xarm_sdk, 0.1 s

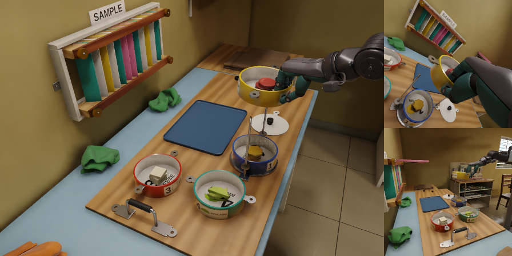R 592 -416 273, 24 -24 -94, 66 -67 34, 1, tips 16 41 122, 21 59 122, 5 53 123, -12 57 119, -28 67 108. Base. Camera 758 237 640, 7 -81 -58, -100 -7 -2
arm.set_servo_cartesian([591.9, -416.3, 273.4, 160.2, -0.2, 44.4])
arm.set_gripper_position(5)
arm.move_thumb(16.0, 40.6, 121.9)
arm.move_index(21.0, 59.3, 122.1)
arm.move_middle(4.6, 53.1, 122.7)
arm.move_ring(-12.1, 56.7, 119.0)
arm.move_little(-27.5, 67.1, 107.7)
base.move(0.0, 0.0, 0.0)

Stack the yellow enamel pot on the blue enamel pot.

arm.set_servo_cartesian([592.4, -417.5, 266.5, 161.1, 0.4, 45.4])
arm.set_gripper_position(0)
arm.move_thumb(17.0, 57.4, 114.6)
arm.move_index(20.7, 53.4, 121.2)
arm.move_middle(4.8, 49.1, 120.7)
arm.move_ring(-11.9, 55.4, 118.5)
arm.move_little(-27.9, 66.9, 107.7)
base.move(-0.3, 0.0, 0.0)
